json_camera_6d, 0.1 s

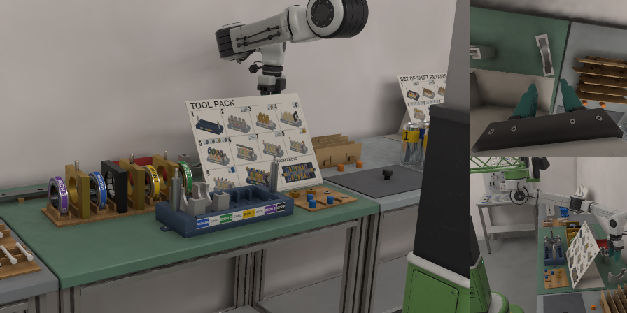R 114 -150 2114, -5 97 26, 59 -18 78, 46. Base. Camera 584, 5 -97 -26
{"arm": {"position": [0.114, -0.150, 2.114], "rotation": [-0.803, -0.191, 0.565, 0.594, -0.177, 0.785], "gripper": 0.046}, "base": [0.000, 0.000, 0.000]}

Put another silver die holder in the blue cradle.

{"arm": {"position": [0.112, -0.100, 2.126], "rotation": [-0.803, -0.190, 0.565, 0.594, -0.177, 0.785], "gripper": 0.046}, "base": [0.000, 0.000, 0.000]}
